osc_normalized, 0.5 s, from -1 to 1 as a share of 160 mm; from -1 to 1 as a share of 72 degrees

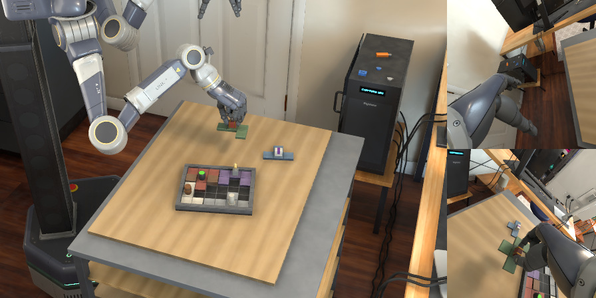R 488 -329 125, 0 0 -100, 93 -36 1, 9, tips 15 30 125, 15 62 125, 7 45 63, -10 42 56, -22 42 51. L 505 14 294, 0 0 -100, -100 0 0, 96, tips 15 12 123, 21 -106 124, 4 -106 125, -13 -107 122, -28 -104 102. Base. Camera 231 -1713 1130, 13 78 -62, 99 -17 0

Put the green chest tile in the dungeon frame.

[-0.137, -0.808, -0.010, -0.001, -0.002, 0.047, 1.00, 0.000, 0.000, 0.000, 0.000, 0.000, 0.000, 0.000, 0.000, 0.007, 0.000, 0.000, 0.000, 0.000, 0.000, 0.000, 0.000, 0.000, 0.000, 0.000, 0.000, 0.000, -1.00, 0.000, 0.000, 0.000, 0.000, 0.000, 0.000, 0.000, 0.000, 0.000, 0.000, 0.000, 0.000, 0.000, 0.000, 0.000, 0.000, 0.000, 0.000]
